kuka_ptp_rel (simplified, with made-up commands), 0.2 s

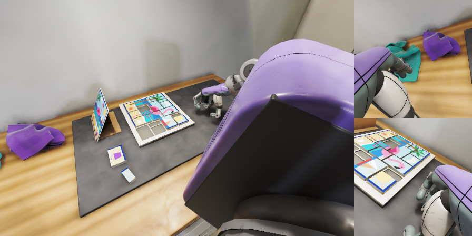R joints -44 48 76 112 100 -52 -6, 290 -527 42, 10 25 -96, 97 -26 3, 30, tips 16 15 107, 16 78 108, 7 43 74, -10 40 66. L joints 121 14 -64 113 57 -115 82, 484 -31 206, 0 0 -100, -100 0 0, 96, tips 15 12 123, 21 -106 124, 4 -106 125, -13 -107 122. Torso joints 314. Base. Head -61 40. Camera 158 -74 404, 38 -67 -64, -87 -49 0

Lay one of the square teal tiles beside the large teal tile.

R: PTP_REL {A1 -3.19, A2 -9.20, A3 1.58, A4 4.33, A5 -7.11, A6 4.21, A7 13.31}
L: PTP_REL {A1 0.07, A2 -0.03, A3 0.04, A4 -0.05, A5 0.04, A6 -0.03, A7 -0.03}
